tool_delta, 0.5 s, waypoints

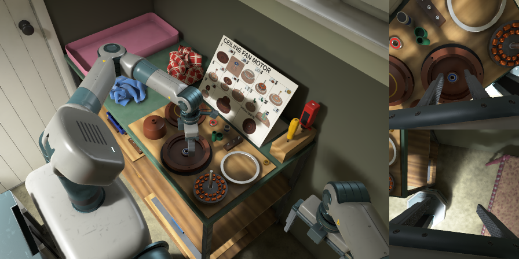R 296 830 302, 0 100 0, 62 0 -79, 128. L -15 1009 760, 0 100 0, 10 0 -100, 57. Base. Camera 1075, 0 76 64, 100 0 0

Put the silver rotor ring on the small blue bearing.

R501501501 L613552498500499497533 B500500500
